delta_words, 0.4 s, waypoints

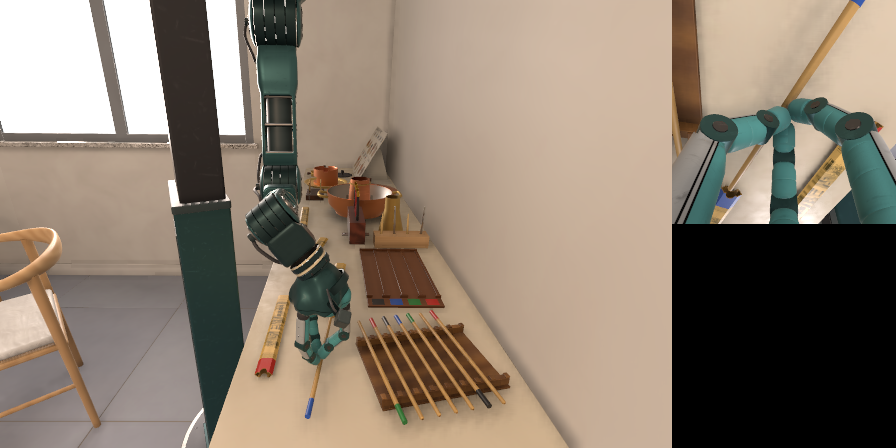R -23 413 489, 0 100 -3, -99 0 12, 2, tips 0 -3 150, 11 6 154, -11 6 154. Base. Camera 460, 0 35 94, 100 -1 0

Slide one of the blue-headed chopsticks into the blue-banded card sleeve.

R down 14 close 2t500512493i490494494m510494494 B500500500
